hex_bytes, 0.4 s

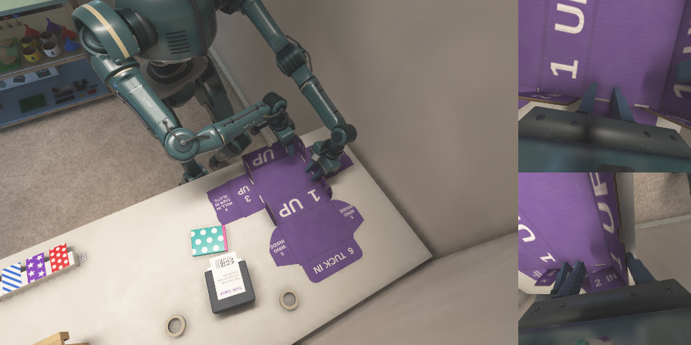R 133 848 568, 29 95 -9, -42 21 88, 71. L 227 898 486, -31 93 -17, -42 2 91, 28. Base. Camera 915, 4 88 48, 100 -4 0

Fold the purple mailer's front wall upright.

92975194E5E77F2885893800800800800800800BAB800800800
